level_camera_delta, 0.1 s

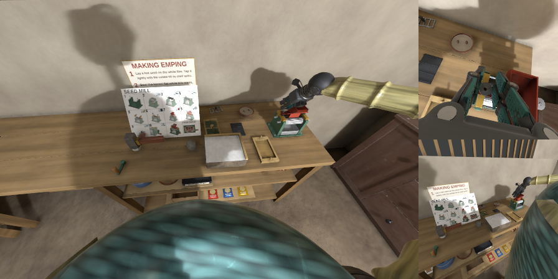R 433 478 655, -5 83 56, 100 0 10, 26. Camera 675, 0 77 64, 100 0 0

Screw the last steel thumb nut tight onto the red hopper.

R500501500500500500474
